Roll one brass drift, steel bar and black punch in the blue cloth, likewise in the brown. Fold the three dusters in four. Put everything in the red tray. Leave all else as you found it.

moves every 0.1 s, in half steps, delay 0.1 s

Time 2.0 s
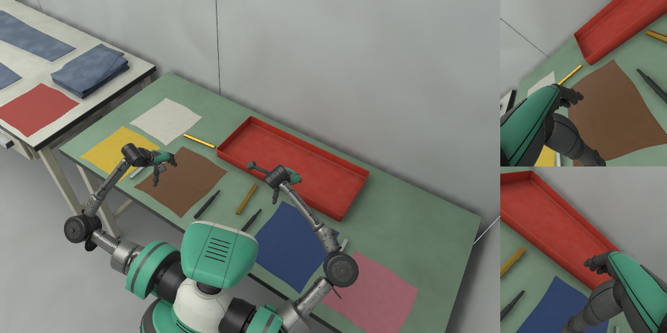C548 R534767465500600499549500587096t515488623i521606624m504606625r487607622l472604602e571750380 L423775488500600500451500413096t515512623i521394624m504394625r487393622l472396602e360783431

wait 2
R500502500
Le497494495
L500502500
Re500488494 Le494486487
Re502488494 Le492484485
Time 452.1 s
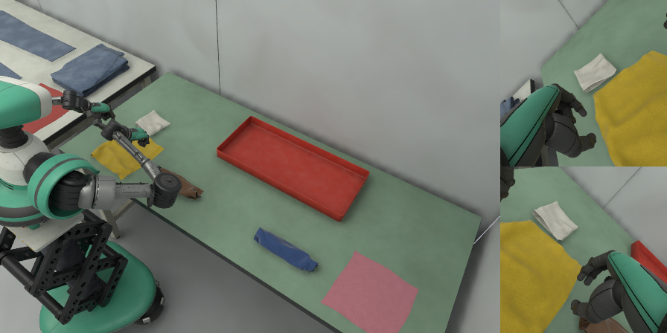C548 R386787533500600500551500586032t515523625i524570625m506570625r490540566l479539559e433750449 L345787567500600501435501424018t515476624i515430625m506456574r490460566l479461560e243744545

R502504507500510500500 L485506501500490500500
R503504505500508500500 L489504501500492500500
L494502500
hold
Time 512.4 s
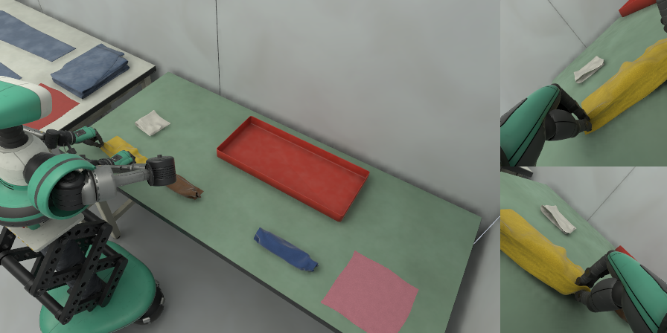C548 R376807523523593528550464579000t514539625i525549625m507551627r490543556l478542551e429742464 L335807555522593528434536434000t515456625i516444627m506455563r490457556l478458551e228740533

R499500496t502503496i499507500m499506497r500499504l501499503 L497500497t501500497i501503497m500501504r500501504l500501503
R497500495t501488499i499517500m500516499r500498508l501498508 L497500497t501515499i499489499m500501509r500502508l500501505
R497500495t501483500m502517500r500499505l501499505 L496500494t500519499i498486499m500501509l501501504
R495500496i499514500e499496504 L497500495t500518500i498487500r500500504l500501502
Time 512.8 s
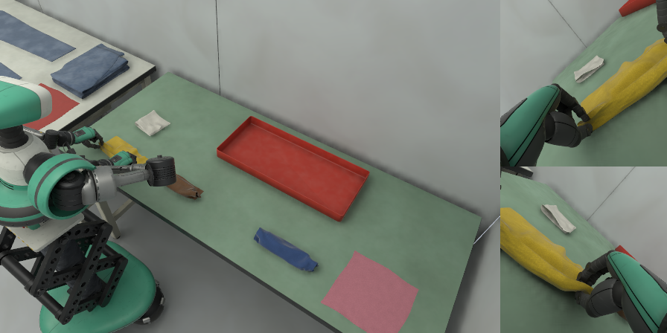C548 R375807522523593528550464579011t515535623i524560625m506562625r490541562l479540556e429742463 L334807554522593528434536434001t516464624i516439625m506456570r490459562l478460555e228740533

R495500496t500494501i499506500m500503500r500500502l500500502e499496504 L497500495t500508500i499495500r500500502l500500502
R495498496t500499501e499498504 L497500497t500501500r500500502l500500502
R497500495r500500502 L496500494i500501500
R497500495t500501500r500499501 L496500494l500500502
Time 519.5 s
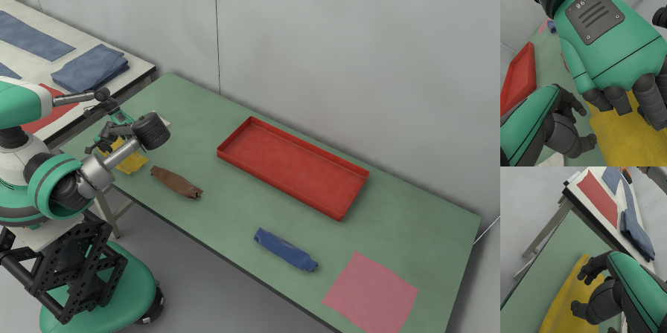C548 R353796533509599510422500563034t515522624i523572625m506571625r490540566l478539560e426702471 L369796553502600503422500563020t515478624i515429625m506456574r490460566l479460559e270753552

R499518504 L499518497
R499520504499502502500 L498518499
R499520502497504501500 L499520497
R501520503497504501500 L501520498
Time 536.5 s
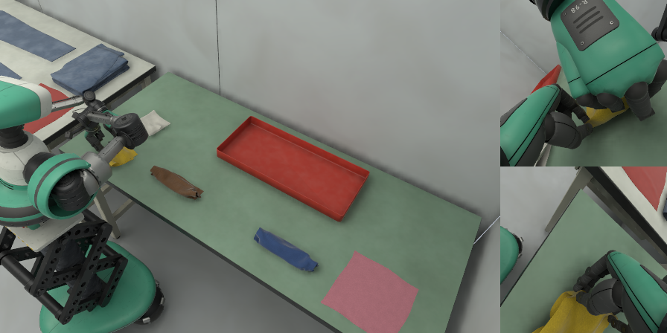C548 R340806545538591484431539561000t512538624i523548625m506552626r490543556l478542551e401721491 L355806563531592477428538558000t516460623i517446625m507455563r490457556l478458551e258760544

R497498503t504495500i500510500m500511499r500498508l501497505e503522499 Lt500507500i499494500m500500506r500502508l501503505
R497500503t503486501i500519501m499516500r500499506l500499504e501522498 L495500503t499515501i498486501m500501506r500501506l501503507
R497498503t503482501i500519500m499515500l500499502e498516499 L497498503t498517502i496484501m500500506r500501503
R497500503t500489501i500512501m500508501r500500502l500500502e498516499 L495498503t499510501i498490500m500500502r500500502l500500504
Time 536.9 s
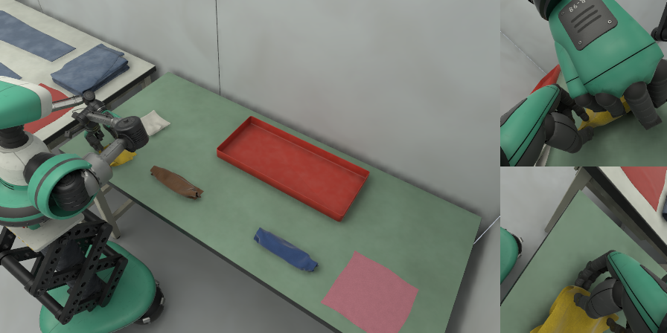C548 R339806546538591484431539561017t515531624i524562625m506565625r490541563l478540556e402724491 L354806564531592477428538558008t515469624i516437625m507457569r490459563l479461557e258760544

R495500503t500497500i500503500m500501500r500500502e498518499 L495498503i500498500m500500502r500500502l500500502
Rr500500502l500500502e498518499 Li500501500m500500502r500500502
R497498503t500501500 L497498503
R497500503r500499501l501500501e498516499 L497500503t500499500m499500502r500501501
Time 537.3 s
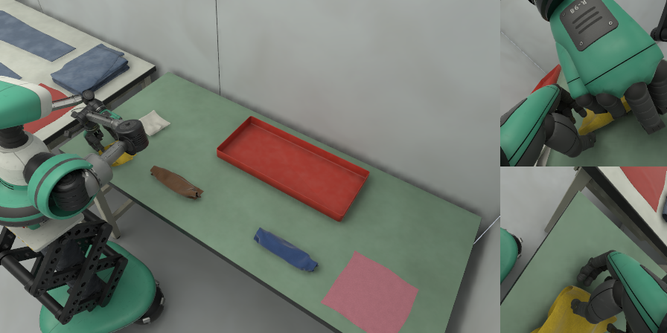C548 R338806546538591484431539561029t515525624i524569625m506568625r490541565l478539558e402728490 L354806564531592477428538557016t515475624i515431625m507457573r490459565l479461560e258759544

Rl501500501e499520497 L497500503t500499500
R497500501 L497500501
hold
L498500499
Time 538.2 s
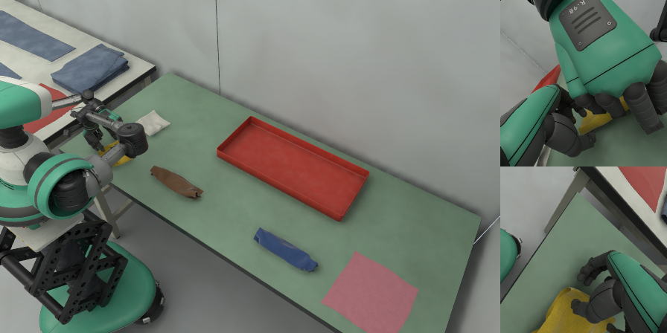C548 R337805547538591484431539561031t515524624i524570625m506570625r490540566l479539559e401731490 L353805565531592477428538557018t515476624i515430625m506457574r490460566l479461560e257759544

R492464504e496512499 L492460504
R492462504e496514499 L492460506
R496458505500502500500e497500501 L494460506502498501500
R501466503501506503500 L497468503501492503500
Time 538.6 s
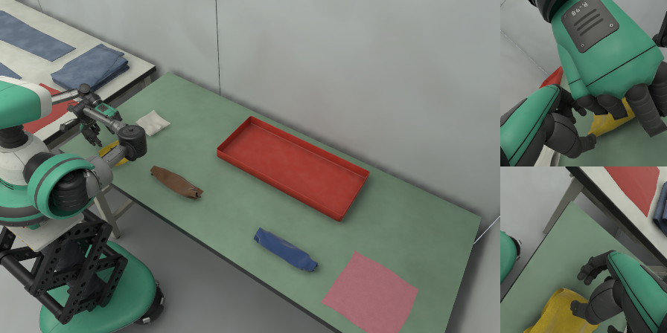C548 R336797548537591484431539561034t515522624i524572625m506571625r490540566l479539559e401734490 L351797566531592477428538557020t515477624i515428625m506457574r490460566l479461560e255756545

R507468498506512506500 L501472503503484505500
R517470493508518507500 L504476501504478508500
R525472487510520508500 L506478502503476510500
R535472484509520510500 L507478504503476510500
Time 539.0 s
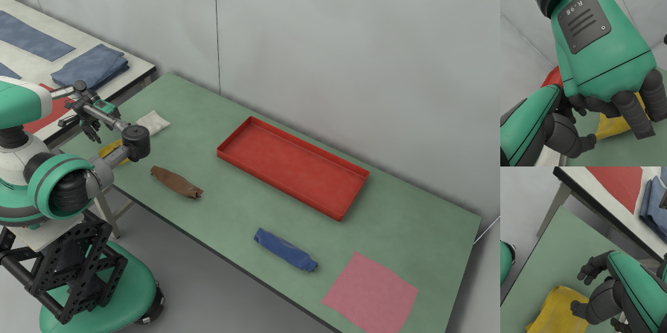C548 R338791547532593484436534569034t515522624i524572625m506571625r490540566l479539559e405733488 L351792567529594483420534549020t515477624i515428625m506457574r490460566l479461560e251753545

R541476480509520510500 L509480505503476510500
R546478477509520510500 L509482505503476510500
R549480474510520508500 L509486505503476510500
R551482473510520508500 L509488503503476510500
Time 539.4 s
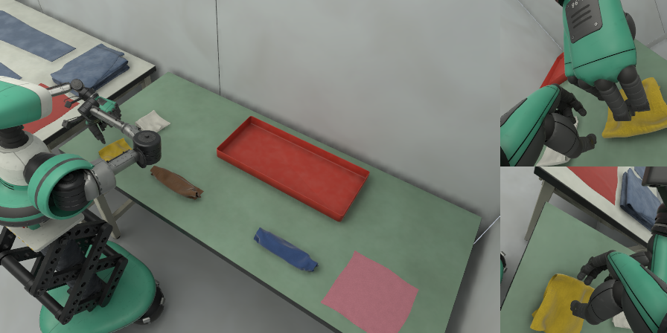C548 R346787543524596487444524579034t515522624i524572625m506571625r490540566l479539559e415732481 L353788569525596490410527535020t515477624i515428625m506457574r490460566l479461560e248749545

R554484472509520510500 L509488503503476510500
R556488471509520510500e553498442 L509488503505476510500
R556488471510520508500 L509490503506476508500
R554490472508520507500 L508492501504476508500
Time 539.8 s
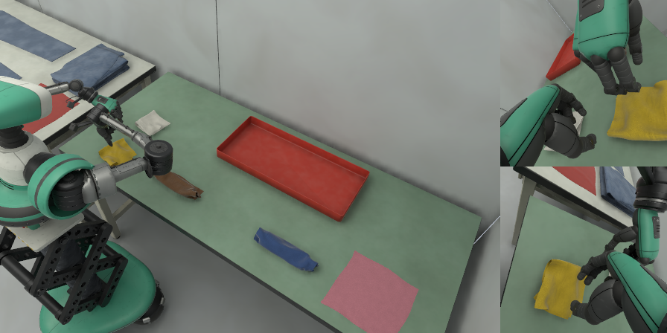C548 R356784538516598492455515588034t515522624i524572625m506571625r490540566l479539559e427733470 L355786570520598496404520520020t515477624i515428625m506457574r490460566l479461560e246747546

R551494473508520509500 L506492500503476510500
R548496476508522509500 L507492498503476510500
R545498479506522506500 L508496496501476509500
R542500482505522504500 L506496496500474506500
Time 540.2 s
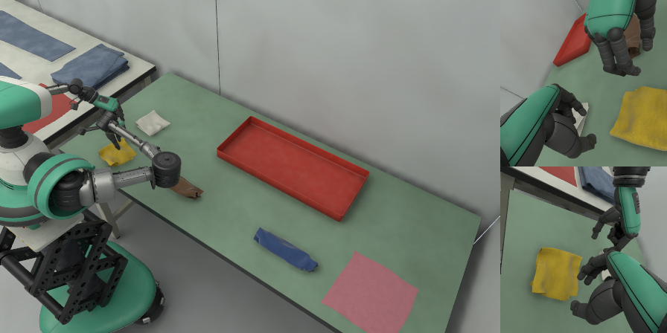C548 R366782533509600496468507595034t515522624i524572625m506571625r490540566l479539559e435733458 L356785570514599501401514504020t515477624i515428625m506457574r490460566l479461560e246745547

R539500484504522501500 L506496496499474504500
R541500486502524501500 L506496494499474504500
R541500486499524502500e512494470 L507494492497474503500
R542500487501524503500e512492470 L507494492497474503500
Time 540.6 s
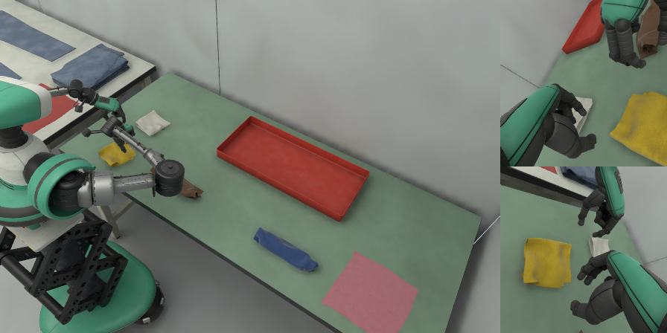C548 R374782530507600497484504599034t515522624i524572625m506571625r490540566l479539559e439734450 L357784569510599503402511486020t515477624i515428625m506457574r490460566l479461560e247744547

R542500487501524503500 L508496490497474503500
R542500489501524503500 L508498488499474504500
R541498491501524503500 L508496488499474504500
R542498493502524501500 L507496485497474503500
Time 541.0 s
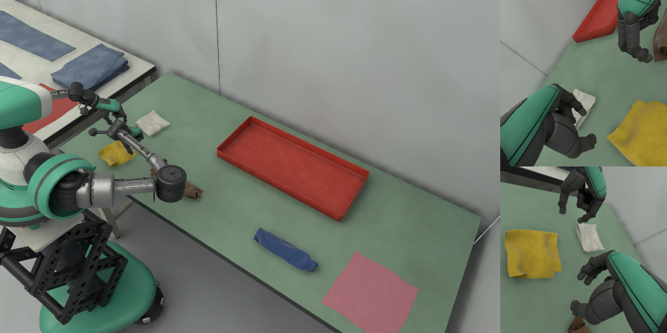C548 R383782527504600497501503600034t515522624i524572625m506571625r490540566l479539559e441733443 L359783567508600503406508468020t515477624i515428625m506457574r490460566l479461560e248746547

R542500493502524501500 L507496485496474505500e517506506
R542500493501524503500 L508496484496476505500
R542500493501524503500 L510496484499476504500
R544500496502524501500 L510498482499474504500
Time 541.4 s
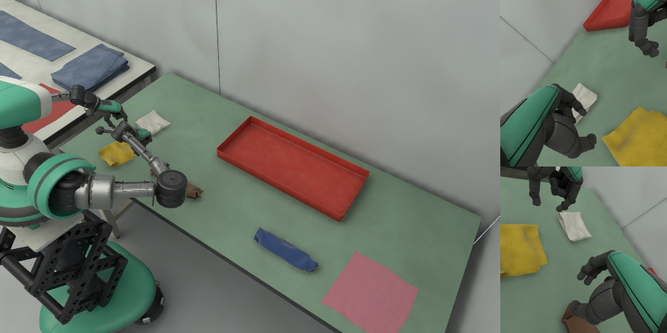C548 R392783526502600498518502598034t515522624i524572625m506571625r490540566l479539559e442733438 L360783564505600501413505451020t515477624i515428625m506457574r490460566l479461560e252747548

R544498496502524501500 L509498480499474504500
R541498497501524503500 L509498480497476503500
R539500496501522503500 L508498482497478503500
R535500497500520500500 L508498484497480503500
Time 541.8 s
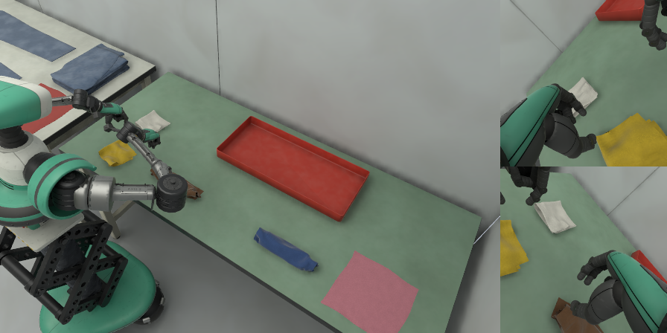C548 R400782525500600499534501594034t515522624i524572625m506571625r490540566l479539559e443733434 L362782560503600501423502436020t515477624i515428625m506457574r490460566l479461560e257751549

R530500498500516500500 L505500485499482504500
R523498499502514501500 L504500487499484504500
R519498500502512501500 L504500489499488502500
R515498499500510500500 L503498491499490502500
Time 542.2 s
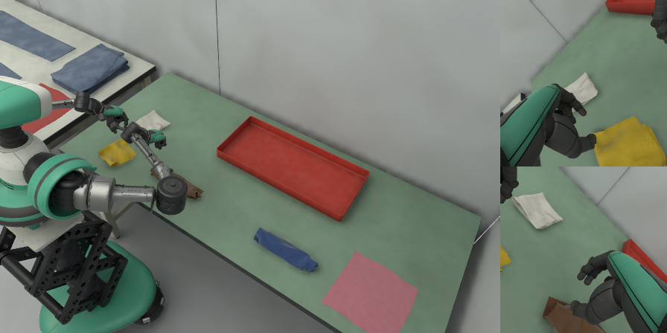C548 R406782525500600499545501589034t515522624i524572625m506571625r490540566l479539559e443733431 L363782557500600500431500427020t515477624i515428625m506457574r490460566l479461560e262753549

R513500500500506500500 L501500492499492502500
R506500500500504500500
L501500498
hold
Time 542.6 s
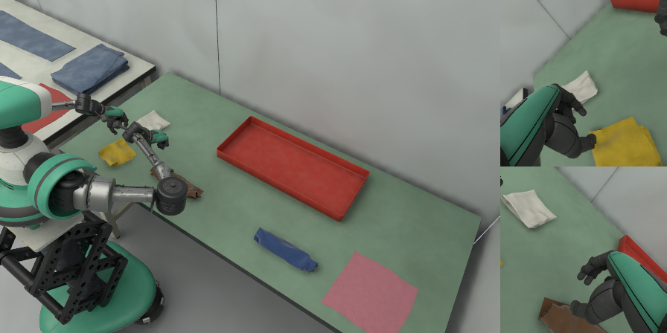C548 R408782525500600499549501587034t515522624i524572625m506571625r490540566l479539559e443733431 L364782556500600499435499424020t515477624i515428625m506457574r490460566l479461560e265755549

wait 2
R500500500
Lt500504501i500495501m500500504
Lt500514502i500484502m499495523
Lt500526501i504477501m499472544
Lt500528498i506476499m500448543
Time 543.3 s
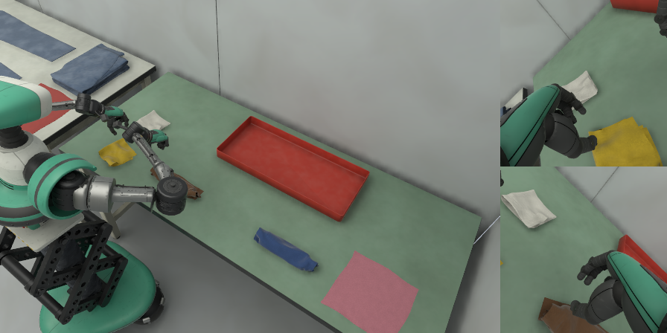C548 R408782525500600499548501587034t515522624i524572625m506571625r490540566l479539559e443733431 L364782556500600499435499424029t515483625i515421627m505457583r490460566l479461560e265755549

Lt500520496i505484497m501449524
Li505490498m501465506
Lm501483500
Lt500501500
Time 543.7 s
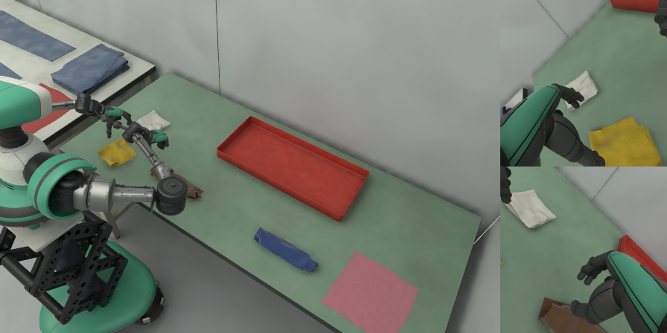C548 R408782525500600499548501587034t515522624i524572625m506571625r490540566l479539559e443733431 L364782556500600499435499424096t515511623i522396625m506401626r490460566l479461560e265755549

hold
B500499500
B500495500
B500490500
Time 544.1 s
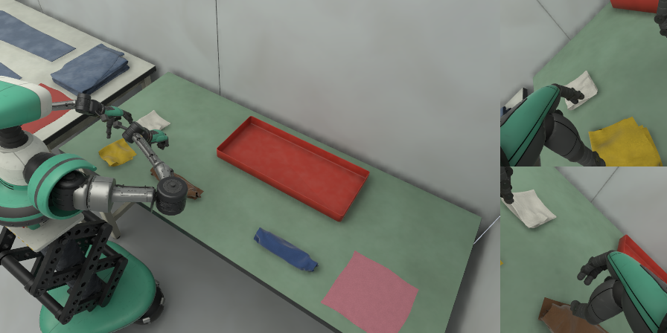C548 R408782525500600499548501587034t515522624i524572625m506571625r490540566l479539559e443733431 L364782556500600499435499424096t515512623i524394624m506393625r490460566l479461560e265755549

B500485500
B501480499
B501474499
B501469499
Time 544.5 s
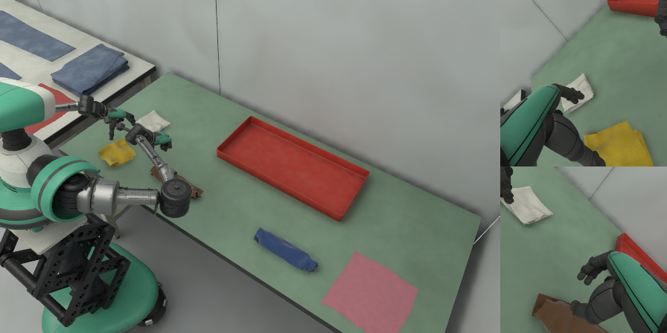C548 R413782522500600499549501587034t515522624i524572625m506571625r490540566l479539559e448733428 L368782553500600499434499424096t515512623i524394624m506393625r490460566l479461560e270755546

B501465499
B501461499
B501456499
B501452499
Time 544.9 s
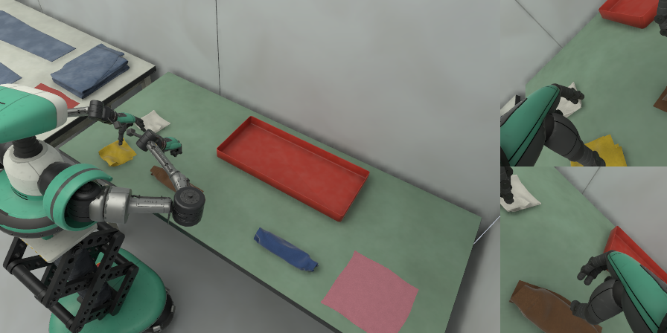C548 R424782514500600499549501587034t515522624i524572625m506571625r490540566l479539559e459733420 L380782545500600499434499425096t515512623i524394624m506393625r490460566l479461560e282755539

B502448499
B502445499
B502442499
B501439498
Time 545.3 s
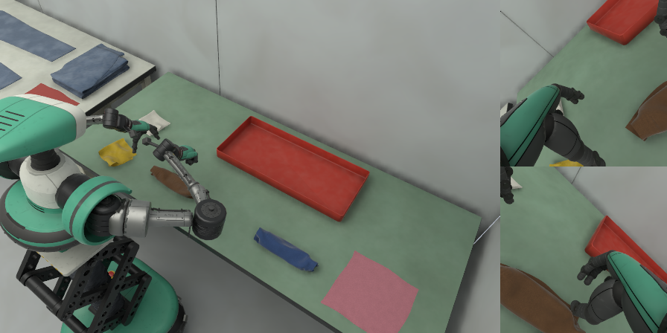C548 R442782502500600499549501587034t515522624i524572625m506571625r490540566l479539559e477733408 L398782534500600499434499425096t515512623i524394624m506393625r490460566l479461560e299755528

B501437498
B502434498
B502432498
B502431498
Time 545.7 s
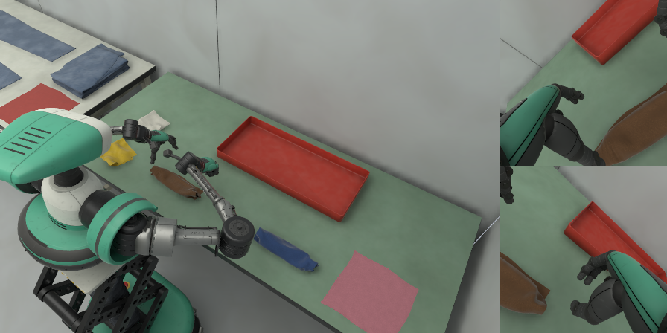C548 R463782487500600499550501587034t515522624i524572625m506571625r490540566l479539559e498733393 L419782519500600499434499425096t515512623i524394624m506393625r490460566l479461560e321755514

B502430498
B502429499
B502429499
B502429498
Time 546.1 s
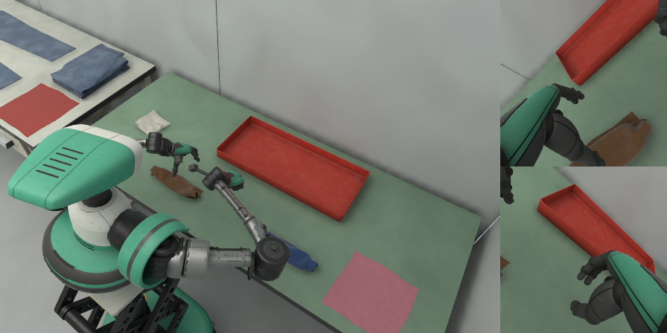C548 R488782471500600499550501587034t515522624i524572625m506571625r490540566l479539559e521733376 L444782503500600499433499426096t515512623i524394624m506393625r490460566l479461560e345755498

B502429498
B502430498
B502432498
B502433498
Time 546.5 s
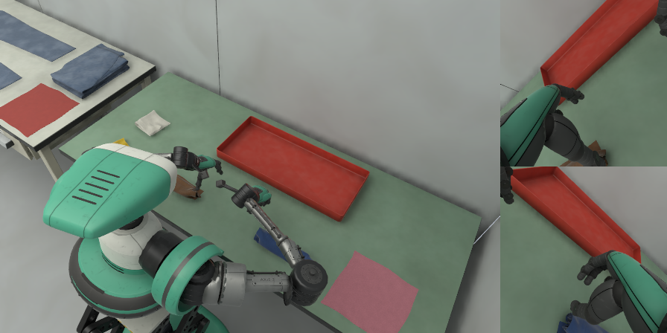C548 R512783454500600499550501586034t515522624i524572625m506571625r490540566l479539559e545733359 L468782486500600499433499426096t515512623i524394624m506393625r490460566l479461560e369755482

B502435499
B502437499
B501440498
B501443498
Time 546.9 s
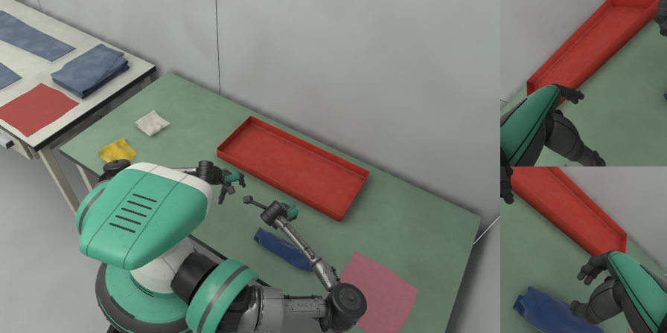C548 R534783439500600499551501586034t515522624i524572625m506571625r490540566l479539559e567733344 L490782471500600499433499426096t515512623i524394624m506393625r490460566l479461560e392755467

B501447499
B502450499
B501454499
B501458499
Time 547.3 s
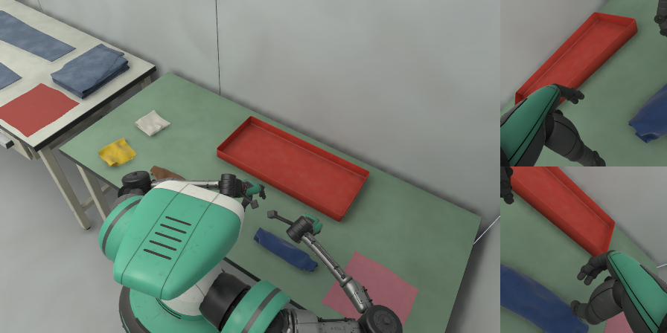C548 R553782425500600499551501586034t515522624i524572625m506571625r490540566l479539559e585733330 L509782458500600499432499426096t515512623i524394624m506393625r490460566l479461560e410755454

B501463499
B501467499
B501472499
B501477499
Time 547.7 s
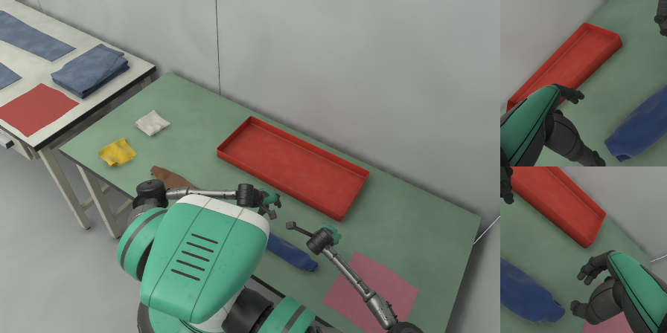C548 R566782416500600499551501586034t515522624i524572625m506571625r490540566l479539559e598733321 L522782448500600499432499427096t515512623i524394624m506393625r490460566l479461560e423755445

B501482499
B500487500
B500492500
hold
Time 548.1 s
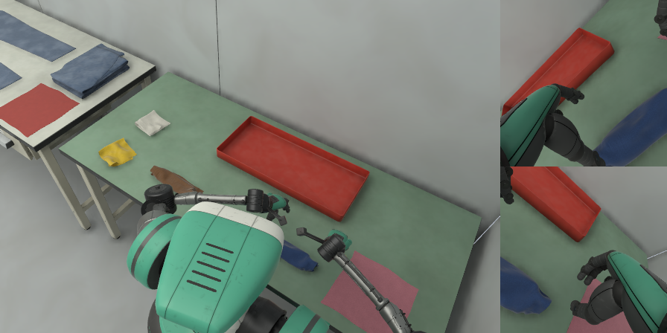C548 R572783411500600499552501586034t515522624i524572625m506571625r490540566l479539559e604733316 L529782444499600499432499427096t515512623i524394624m506393625r490460566l479461560e430755441

hold
B500499500
B500497500
B500496500
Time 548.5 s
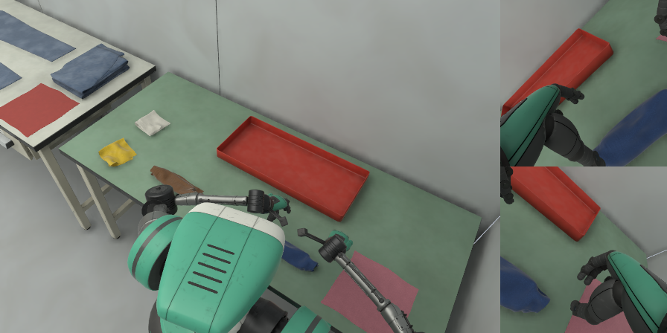C548 R573782411500600499552501586034t515522624i524572625m506571625r490540566l479539559e605733316 L529782444500600499432499427096t515512623i524394624m506393625r490460566l479461560e431755440

B500495500
B500494500
B500494500
B500493500
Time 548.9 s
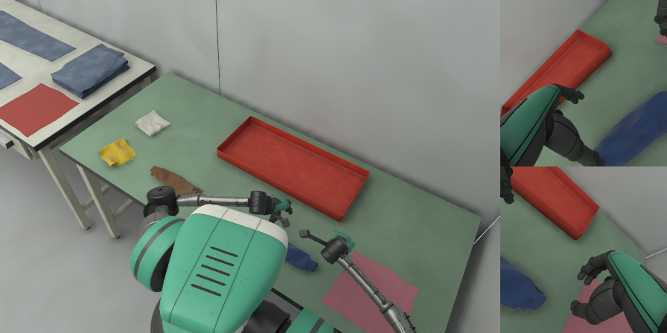C548 R574782410500600499552501586034t515522624i524572625m506571625r490540566l479539559e606733314 L531782442500600499432499427096t515512623i524394624m506393625r490460566l479461560e432755439

B501492500
B501491500
B500491500
B500490499
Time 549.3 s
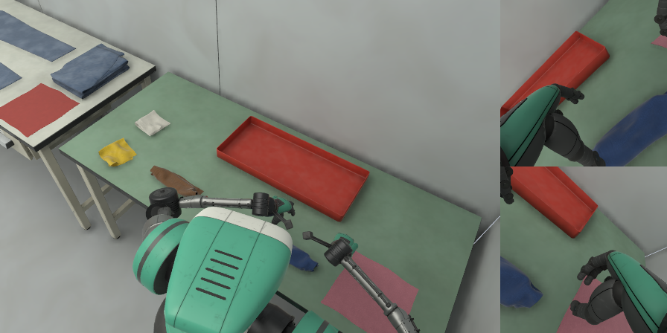C548 R577782408500600499552501586034t515522624i524572625m506571625r490540566l479539559e609733313 L534782441500600499432499427096t515512623i524394624m506393625r490460566l479461560e435755437

B500490499
B501489500
B500489500
B500489500
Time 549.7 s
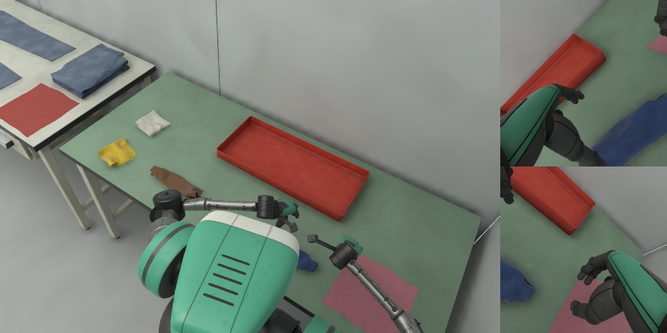C548 R580782405500600499552501586034t515522624i524572625m506571625r490540566l479539559e612733310 L537782438500600499432499427096t515512623i524394624m506393625r490460566l479461560e438755435

B500489499
B501488500
B501488500
B500489500
